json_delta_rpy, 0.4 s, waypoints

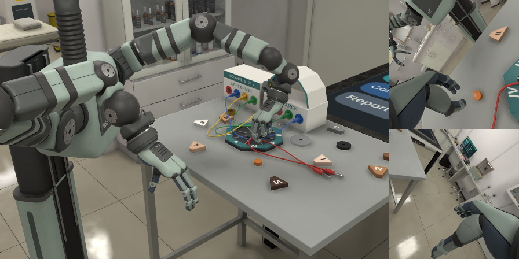R 377 -303 201, 0 0 -100, 95 -30 0, 81, tips 13 -10 103, 18 89 104, 3 90 105, -11 90 102. L 535 179 94, 6 -1 -100, 63 77 3, 23, tips 13 -22 104, 20 -57 105, 5 -57 105, -8 -34 55. Base. Camera 579 -1019 718, -19 87 -45, 98 19 -3

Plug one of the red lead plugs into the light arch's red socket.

{"right": {"position": {"x": 0.1, "y": -0.5, "z": -0.2}}, "left": {"position": {"x": 22.5, "y": -58.1, "z": -9.8}, "rotation": {"roll": 0.3, "pitch": 1.7, "yaw": -10.9}, "thumb": {"thumb_x": -0.1, "thumb_y": -0.1, "thumb_z": 0.0}, "middle": {"middle_x": 0.1, "middle_y": 0.0, "middle_z": 0.1}, "ring": {"ring_x": 0.0, "ring_y": -0.2, "ring_z": -0.2}}, "base": {"forward": 0.1, "left": 0.1, "turn_left": 0.0}}
